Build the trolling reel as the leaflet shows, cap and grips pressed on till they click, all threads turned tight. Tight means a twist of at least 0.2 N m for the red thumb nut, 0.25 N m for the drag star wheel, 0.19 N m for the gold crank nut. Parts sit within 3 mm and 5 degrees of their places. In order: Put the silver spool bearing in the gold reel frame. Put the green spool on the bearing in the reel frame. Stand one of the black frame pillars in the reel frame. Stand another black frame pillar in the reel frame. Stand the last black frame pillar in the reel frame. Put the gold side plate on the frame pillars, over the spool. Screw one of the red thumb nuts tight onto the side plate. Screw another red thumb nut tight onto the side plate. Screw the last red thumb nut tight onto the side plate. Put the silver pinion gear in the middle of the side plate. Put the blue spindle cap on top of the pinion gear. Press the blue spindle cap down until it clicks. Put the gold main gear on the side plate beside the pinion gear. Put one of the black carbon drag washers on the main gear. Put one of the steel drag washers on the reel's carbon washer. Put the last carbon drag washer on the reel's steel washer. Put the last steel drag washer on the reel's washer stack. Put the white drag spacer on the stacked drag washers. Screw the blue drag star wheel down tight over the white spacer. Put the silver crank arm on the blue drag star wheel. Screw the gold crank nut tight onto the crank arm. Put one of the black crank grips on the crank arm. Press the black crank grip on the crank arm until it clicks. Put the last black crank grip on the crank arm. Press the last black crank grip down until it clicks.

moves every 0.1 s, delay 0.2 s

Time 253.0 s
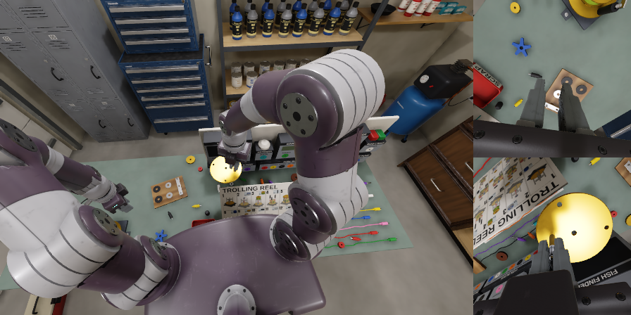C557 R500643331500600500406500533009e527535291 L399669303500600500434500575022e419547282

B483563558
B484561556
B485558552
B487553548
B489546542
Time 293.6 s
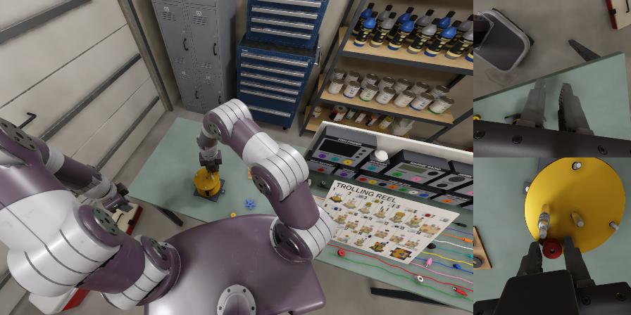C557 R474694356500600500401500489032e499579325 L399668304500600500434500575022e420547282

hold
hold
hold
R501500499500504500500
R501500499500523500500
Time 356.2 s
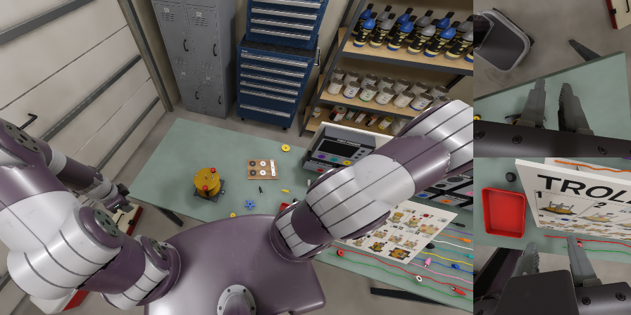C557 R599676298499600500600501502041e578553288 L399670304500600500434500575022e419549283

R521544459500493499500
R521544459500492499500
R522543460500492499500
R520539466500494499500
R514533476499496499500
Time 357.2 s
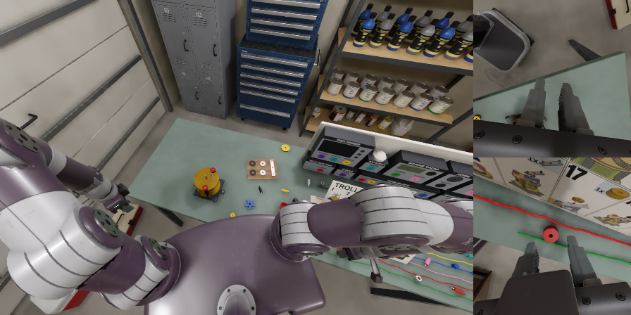C557 R615716266500600500597500522041e605589267 L399670304500600500434500575022e419549283

hold
hold
hold
hold
R498511501500499500500
R497522502
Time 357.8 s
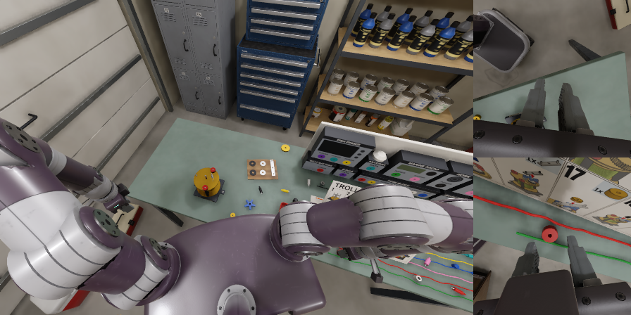C557 R615715266500600499598500522041e605589267 L399670304500600500434500575022e419549283

R497523501
R499518500
R499510500
hold
hold
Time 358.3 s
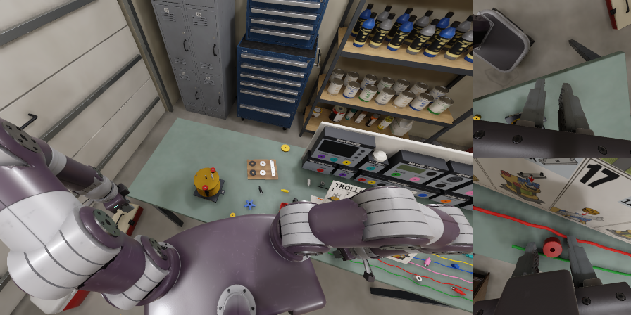C557 R614725267500600499597500523041e604598267 L399670304500600500434500575022e419549283

hold
hold
R500500500501500500460
hold
R499499500500500500500
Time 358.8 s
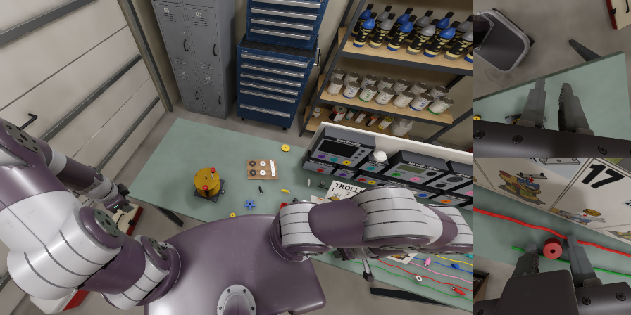C557 R615725267500600500597500523041e604599267 L399670304500600500434500575022e419549283

hold
R499492500
R499478500
R494465507500496500500
R485455518500489500500
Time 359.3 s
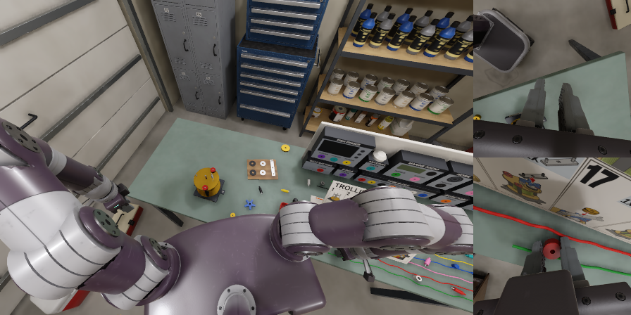C557 R614723267500600500597500523024e605598267 L399670304500600500434500575022e419549283

R477452528500483501500
R471454534500478501500
R468458537500476501500
R467459538501476501500
R466459538501475501500
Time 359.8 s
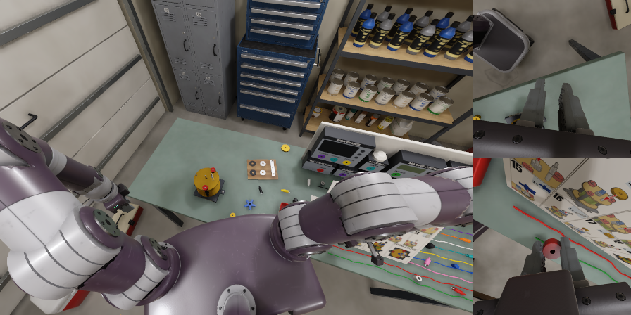C557 R606699279501600499587499549024e596575276 L399670304500600500434500575022e419549283

R465460537501475501500
R462465537501473501500
R457474537500471501500
R452484538500468501500
R449493539501466502500
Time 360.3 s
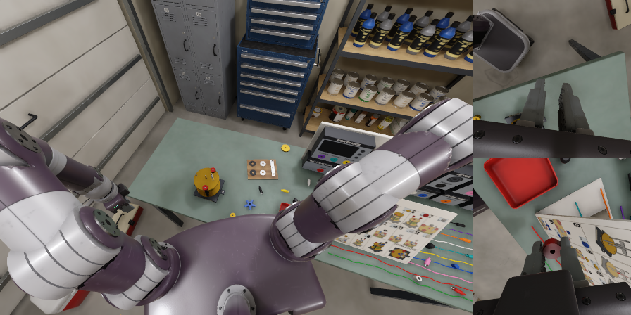C557 R588678300501600500556500583024e580553293 L399670304500600500434500575022e419549283

R447499538501465502500
R445501536501465502500
R444501534501465501500
R443501531501464501500
R449501525501468501500
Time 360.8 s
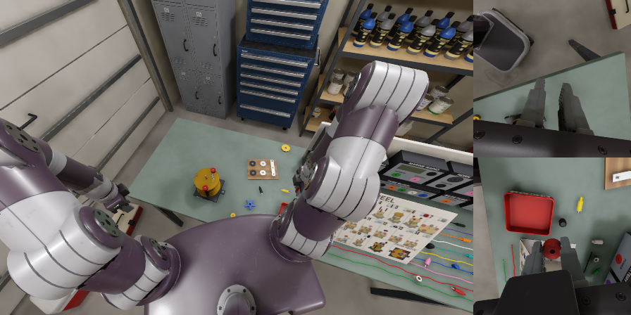C557 R559674322501600499490501599024e555548312 L399670304500600500434500575022e419549283

R460502517500476502500
R469502512500481502500e478503510
R472501511500482502500e480503502
R466500512500479501500e476503500
R454499516500473501500
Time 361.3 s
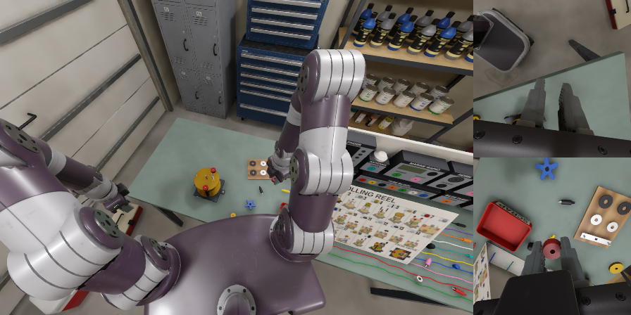C557 R541673332501600500451500587024e542547319 L399669304500600500434500575022e420548282

R443498520500468501500
R437498519500465501500
R436498517500465501500
R436498514501465501500
R437498512500465501500
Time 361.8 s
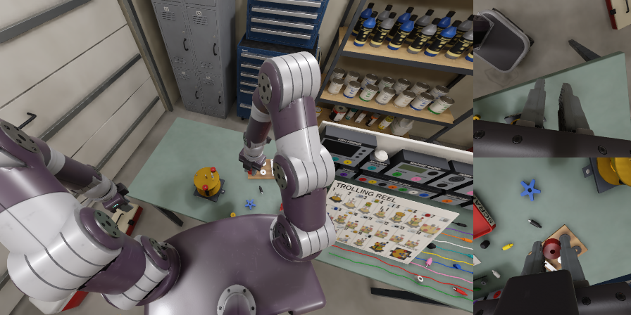C557 R514673342501600500413501549024e524549320 L399668304500600500434500575022e420548282

R437498510500466501500
R436500507500466502500
R436504505500467502500
R439511504500469501500
R443523502500471501500
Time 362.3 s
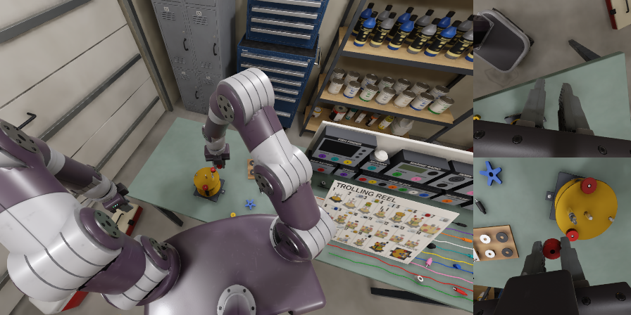C557 R480672349501600500401501487024e506556319 L399668304500600500434500575022e420548282

R452531500500475501500
R465531499501482502500
R479523498501489502500
R492512498500495501500
hold
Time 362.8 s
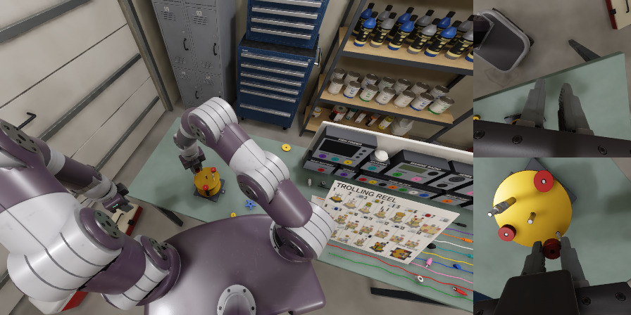C557 R456686350501600500415500447024e490573320 L399668304500600500434500575022e421548282

hold
hold
hold
hold
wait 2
R501503498
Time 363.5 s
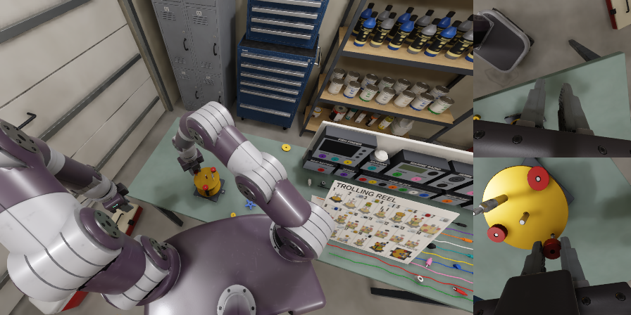C557 R454688350500600500417500445024e488577320 L399668304500600500434500575022e421548282

R501508497
R501509498
R501508499501500501500
R501508499
R501508499
R501505499
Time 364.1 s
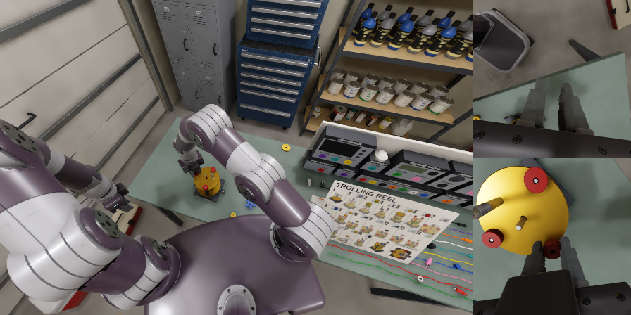C557 R454691350500600500417500445024e487579321 L399668304500600500434500575022e421548282

R501501499500500500500
hold
hold
R501500499500525500500
R501500499500550500500
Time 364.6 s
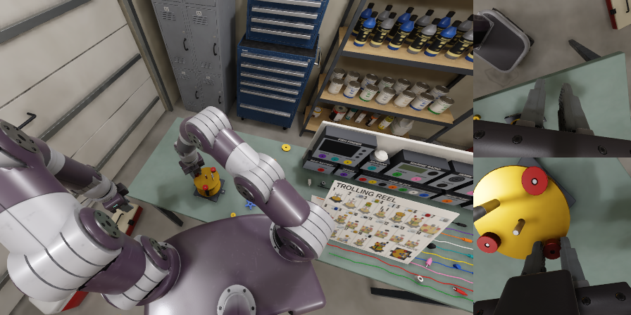C557 R454694350500600500417500445024e486581321 L399668304500600500434500575022e421548282

R501500499499559500500
R501500499499560501500
R501500499500560501500
R501500499500560500500
R501500499500560501500
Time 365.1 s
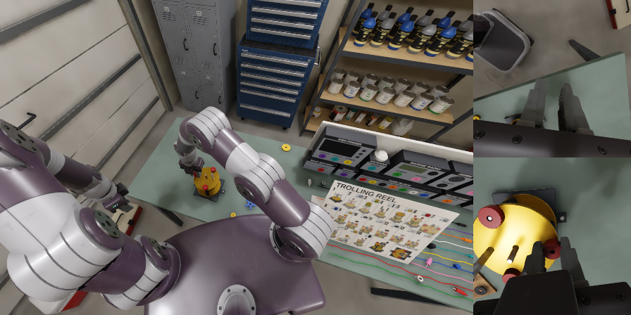C557 R454694350500600500405500532024e486581321 L399668304500600500434500575022e421548282

R502500499500560501500
R502500499499560501500
R502500499499560501500
R502500499499560500500
R502500499499560500500
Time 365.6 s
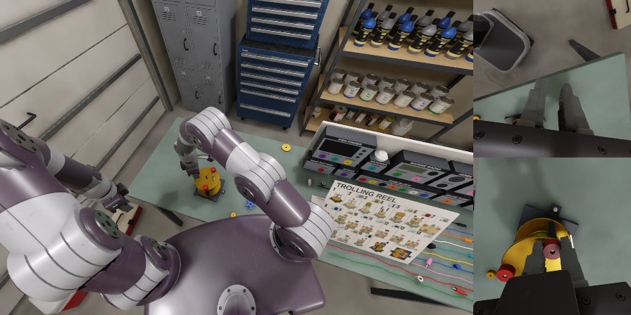C557 R454694350500600500488500599023e486581321 L399668304500600500434500575022e421548282

R502500498499560501500
R502500498499560501500
R501500498499560501500
R501500498499560501500
R501500498499560501500
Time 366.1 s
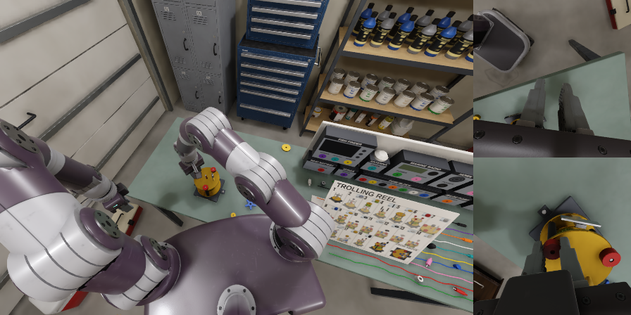C557 R454694350500600500584499554023e486581321 L399668304500600500434500575022e421548282

R501500498499560501500
R501500498500560501500
R501500498500559501500
R501500498500559502500
R501500498500560502500
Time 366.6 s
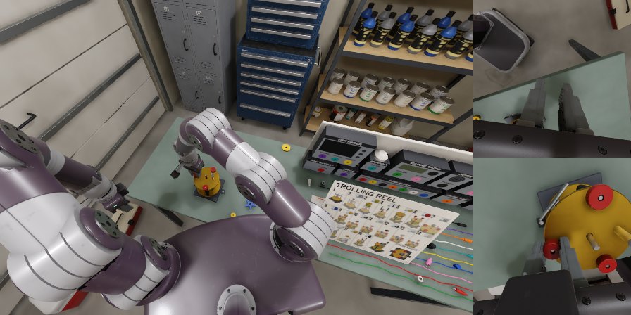C557 R454694350501600500586499448023e486582321 L399668304500600500434500575022e421548281

R501500499500560501500
R501500499500560501500
R500500499500560501500
R500500499500556501500
R500500499500535501500
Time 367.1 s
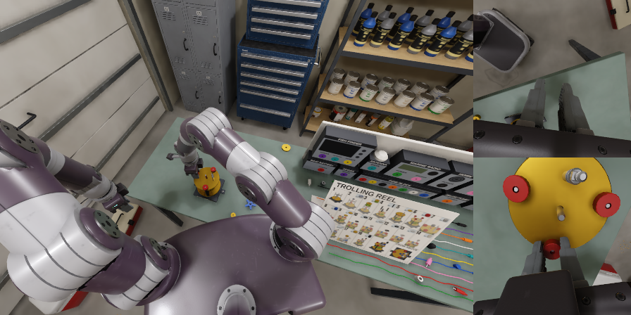C557 R454694350500600500491500400023e486581321 L399668304500600500434500575022e421548282

R501500499500513501500
hold
hold
R501500499500476500510
R501500499500452500509
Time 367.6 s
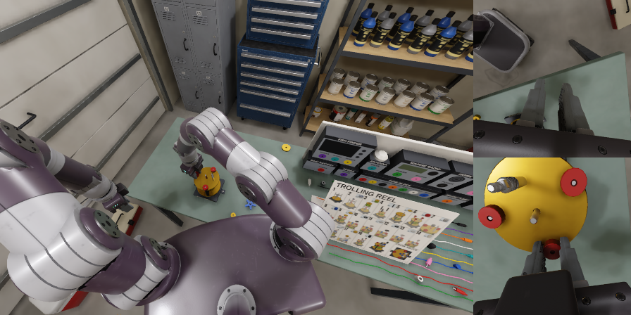C557 R454694350500600500450500413023e486581321 L399668304500600500434500575022e421548282

R500499500500443500500
R500498500500443500500
R501499499500444500500
R501499499500444500500
R501499499500443500500
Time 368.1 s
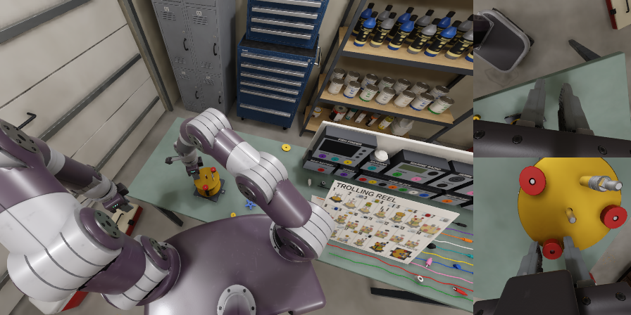C557 R454694350500600500535500406032e486582321 L399668304500600500434500575022e421548282

R501499499500443500500
R502499499500443500500
R502499499500444500500
R501499499501444500500
R501499500501443500500
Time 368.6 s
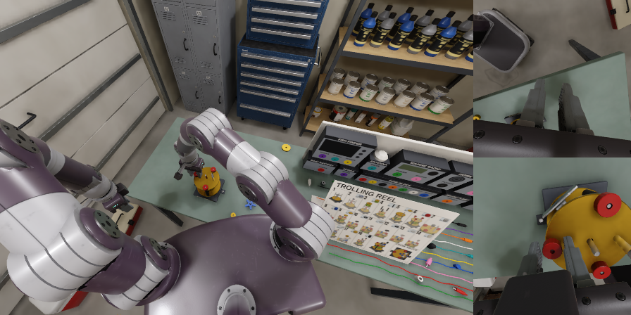C557 R454694350500600499599500484032e486582321 L399668304500600500434500575022e421548282

R501499499500443500500
R501499499500444499500
R501499500501444500500
R501499500501443500500
R501499499500443500500
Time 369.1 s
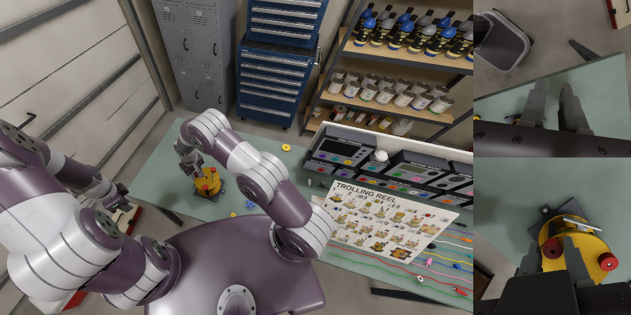C557 R454694350500600500563500578032e486582321 L399668304500600500434500575022e421548282

R501499499500443499500
R502499499501444500500e497498502 Le500500499
R502499499501444500500
R501500499501444500500
R501500499500443499500
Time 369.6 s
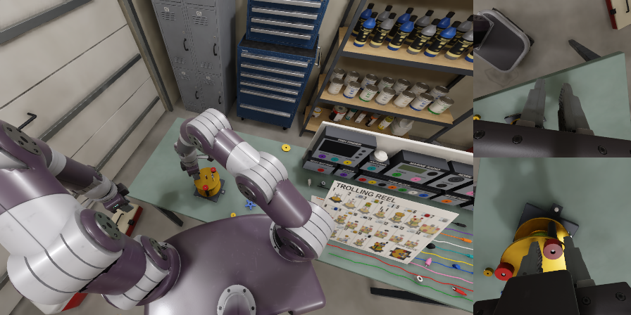C557 R454695350500600500463500593032e486583321 L399670304500600500434500575022e421549281

R501499500500443500500
R501499500501443500500e502501501 Le497498503
R501499499501443500500
R501499499501448500500
R502499499500467500500
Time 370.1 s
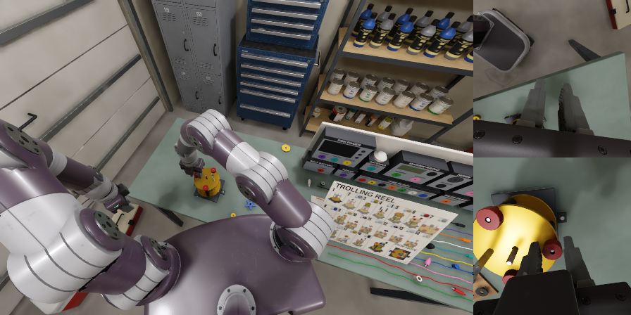C557 R454696350500600500401500513032e486583321 L399670304500600500434500575022e420549282

hold
hold
hold
R501499499500500500483
hold
hold
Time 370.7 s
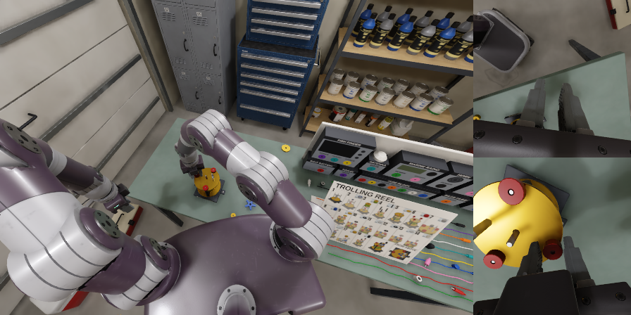C557 R454696350500600500404500473032e486583321 L399670304500600500434500575022e420549282

hold
R501499499500513500500
R501499499500535501500
R501499499500551501500
R501499499500556500500
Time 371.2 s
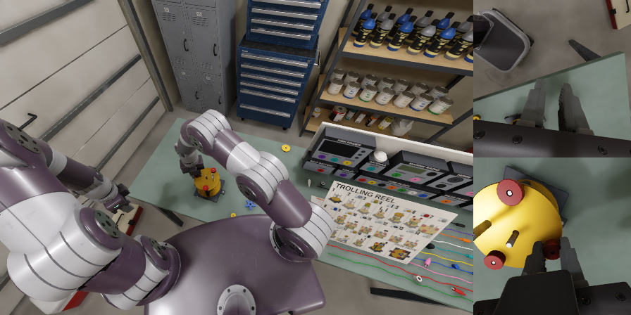C557 R454696350500600500402500480023e486583321 L399670304500600500434500575022e420549282

R501499499500557501500
R501499499500557501500
R501499499500556501500
R501499499500556501500
R501499499500557501500
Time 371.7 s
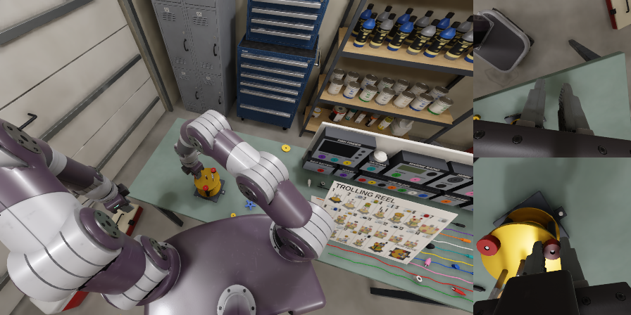C557 R454696350501600500431500572023e486583321 L399670304500600500434500575022e420549282

R501499499500557501500
R501499499500557501500
R501499499500557501500
R501499499500556501500
R501499499500556501500
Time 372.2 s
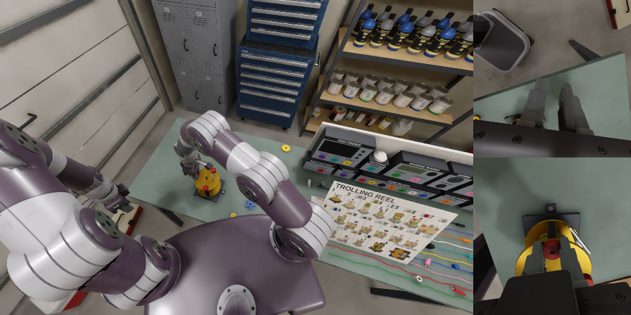C557 R454696350501600500529500596023e486583321 L399670304500600500434500575022e420549282

R501499499500557501500
R501499498500557501500
R501499498500557502500
R501499498500557502500
R501499498500556501500
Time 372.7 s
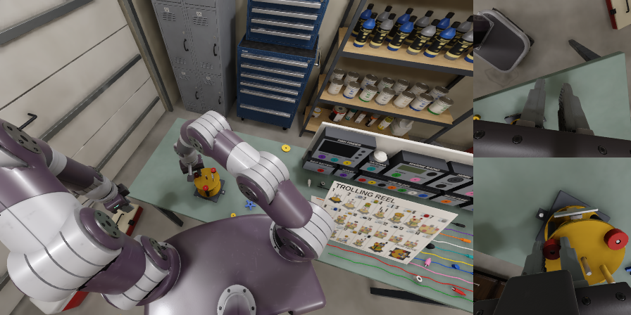C557 R454696350501600500598499522023e486584321 L399670304500600500434500575022e420549282

R501499498500556501500
R501499498500557501500
R500499499500557501500
R500499499500557501500
R500498499500557502500
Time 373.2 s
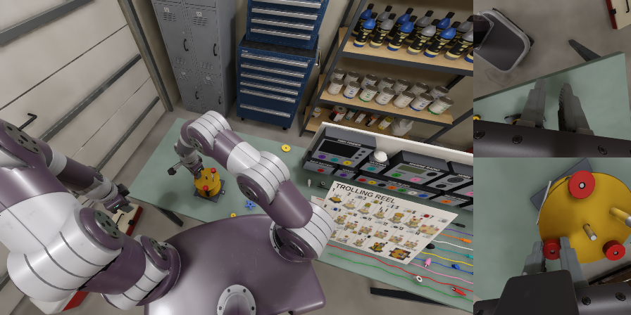C557 R454696350501600500567499426023e486584320 L399670303500600500434500575022e420549282

R500498499500556502500
R500498499500556501500
R500498499500544501500
R500498499500522501500
hold
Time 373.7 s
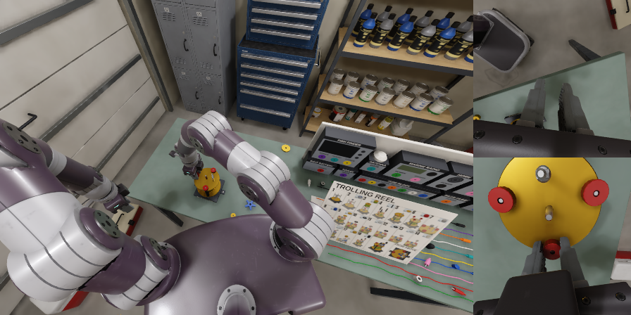C557 R454696350500600500468500405023e486584321 L399670304500600500434500575022e420549282

hold
R500498499500476500510
R500498499500453500509
R501499499500444500500
R502500499500443500500
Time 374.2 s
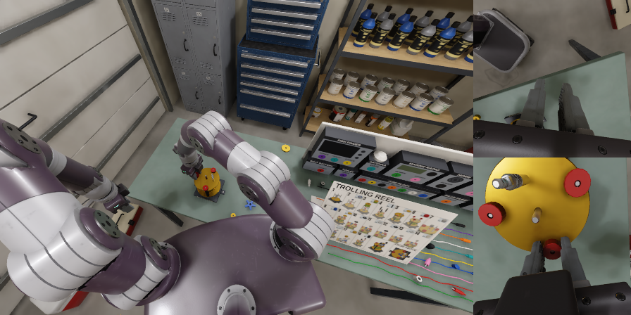C557 R454696350500600500463500407034e486584320 L399670304500600500434500575022e420549282

R502499499500443500500
R502499499500443500500
R502499499500444500500
R501499499500444500500
R501499499500443500500
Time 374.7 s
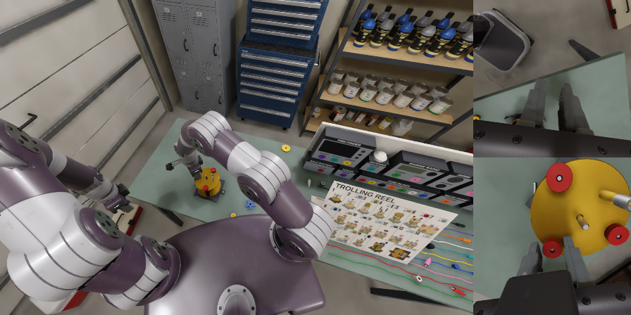C557 R454696350500600500562500422032e486584321 L399670304500600500434500575022e420549282

R501500499500443500500
R501499500501444500500e497498502 Le500500499
R502499500501444500500
R502499499500443500500
R501500499500443499500
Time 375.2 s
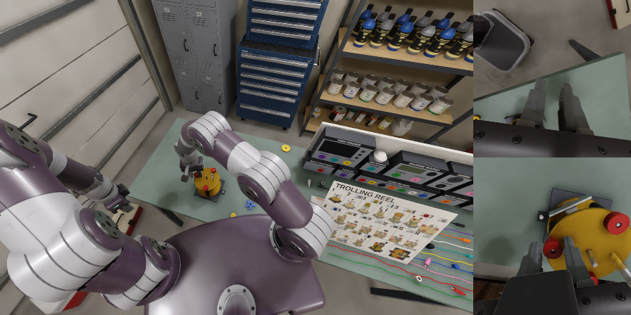C557 R454696350500600500599500515032e486584321 L399670304500600500434500575022e420549282

R501499499501443500500
R501499499501444500500
R501499499501444500500
R501499499500443499500
R501499500500443499500
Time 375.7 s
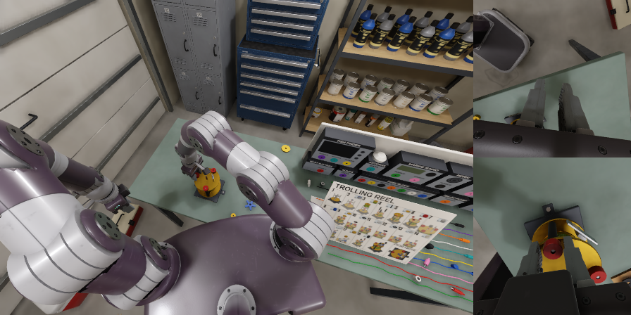C557 R454697350500600500535500594032e486584321 L399671304500600500434500575022e420550282

R501499500501443500500
R501499499501444500500
R501499499501444500500
R502499499500443500500
R502499499500443500500
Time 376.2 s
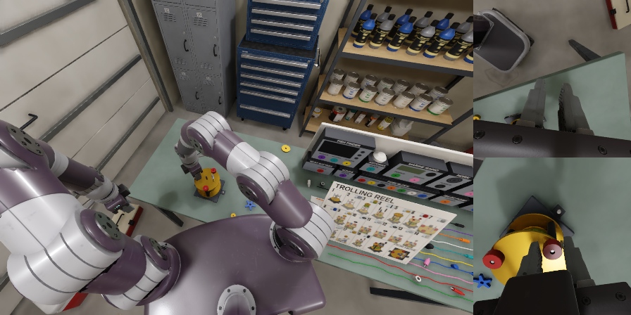C557 R454697350500600500436500577032e486584321 L399671304500600500434500575022e420550282

R501499500501444500500
R501499500501448500500
R501499499500467500500
R501499499500488500500
hold
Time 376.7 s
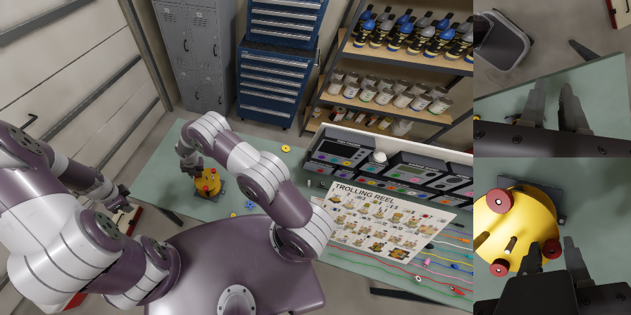C557 R454697350500600500401500484032e486584321 L399671304500600500434500575022e420550282

hold
R501499499500500500483
hold
R501499499
hold
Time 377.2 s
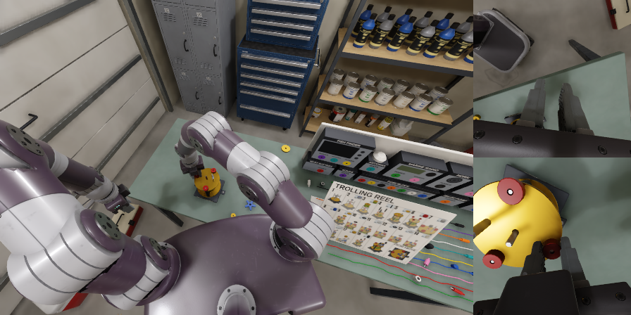C557 R454697350500600500404500473024e486584321 L399671304500600500434500575022e420550282

R501499499500513500500
R501499499500535501500
R501499499500551501500
R501499499500556501500
R501499499500557501500
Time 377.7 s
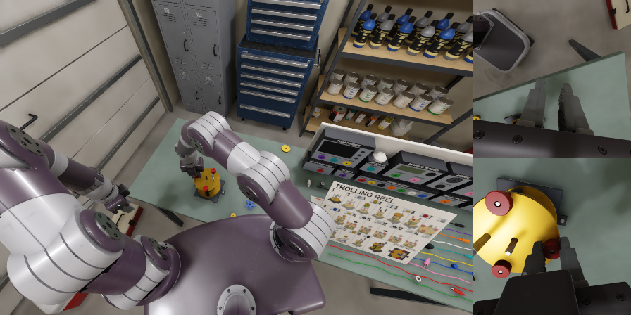C557 R454697350500600500400500507023e486584321 L399671304500600500434500575022e420550282

R501499499500557501500
R501499499500556501500
R501499499500556501500
R501499499500557501500
R501499499500557501500
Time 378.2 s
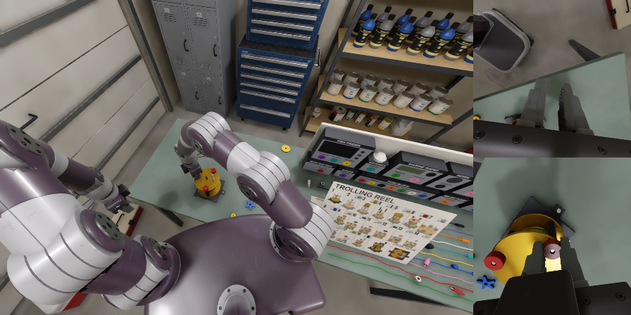C557 R454697350501600500457500590023e486584321 L399671304500600500434500575022e420550282

R501499499500557501500
R501499499500557501500
R501499499500556501500
R501499499500556501500
R501499499500557501500
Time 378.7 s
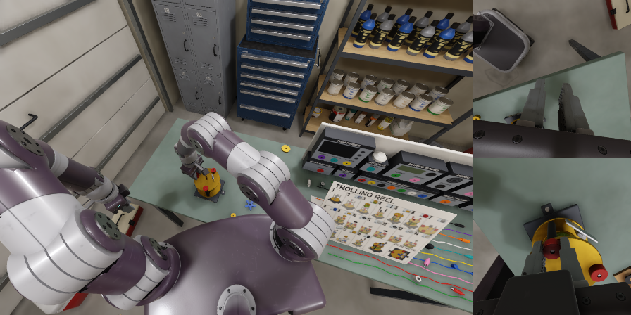C557 R454697350501600500558499582023e486585321 L399671304500600500434500575022e420550282

R501499499500557501500
R501499499500557502500
R501499499500556502500
R501499499500556501500
R501499499500557501500
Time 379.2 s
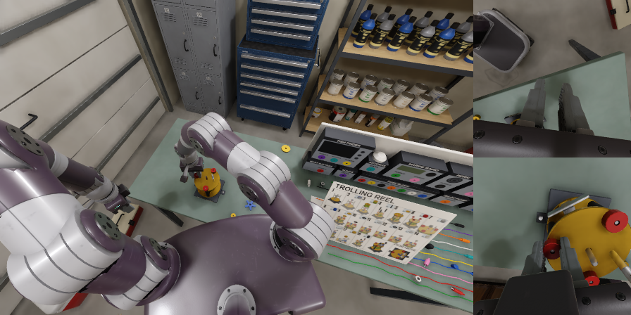C557 R454697350501600500600499490023e486585321 L399671304500600500434500575022e420550282

R501499499500557501500
R501499499500557501500
R501499499500557501500
R501499499500556501500
R501500499500556501500
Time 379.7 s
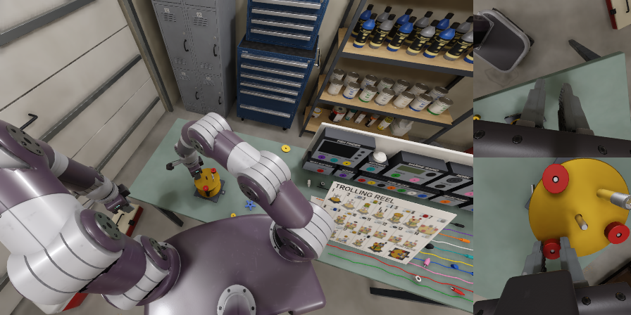C557 R454697350501600500540499408023e486585321 L399671304500600500434500575022e420550282

R501500499500557501500
R501500499500544501500
R501499499500521501500
R501499499500506501500
hold
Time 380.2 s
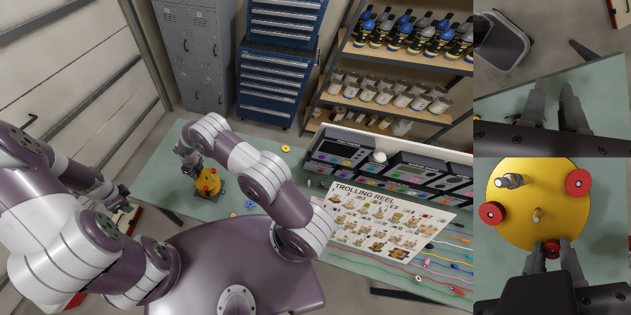C557 R454697350500600500452500412023e487585321 L399671304500600500434500575022e420550282

hold
R501499499500476500510
R501499499501453500509
R501499499501444500500
R501499499500443500500
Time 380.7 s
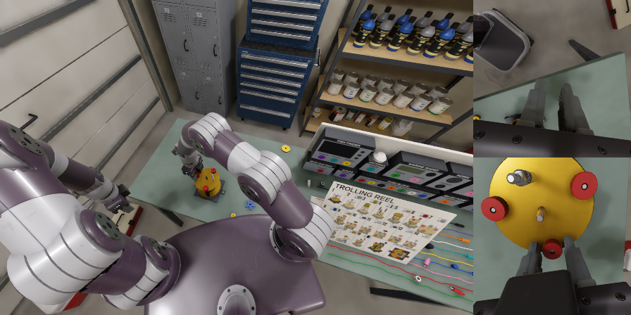C557 R454697350500600500472500404033e487585321 L399671304500600500434500575022e420550282

R501499499500443500500
R501500499500444500500
R501499500500444500500
R501499500500443500500
R501499499500443500500
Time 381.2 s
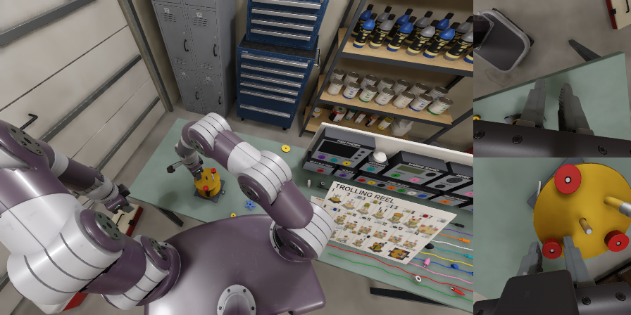C557 R454697350500600500570500428032e487585320 L399671304500600500434500575022e420550282

R502499498501444499500
R502499499501443499500
R501499499500443500500
R501499500500444500500
R501499500500444500500
